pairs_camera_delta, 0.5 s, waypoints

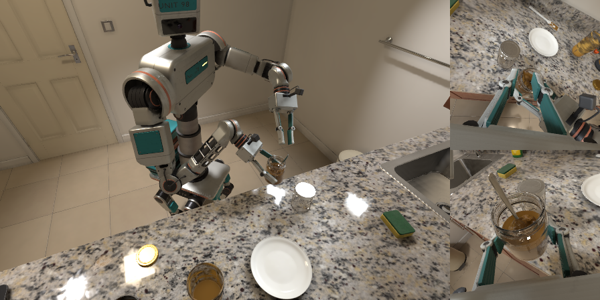R 211 94 971, 74 67 0, -51 57 -64, 75. L 238 -40 922, 6 99 -13, -94 1 -34, 29. Camera 821, 0 -75 -67

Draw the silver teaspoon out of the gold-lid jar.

R: position x=+0 y=-1 z=-1 grip=-10 | L: position x=+5 y=+49 z=-7 rotation rx=-0.5 ry=+1.6 rz=+2.5 grip=-3
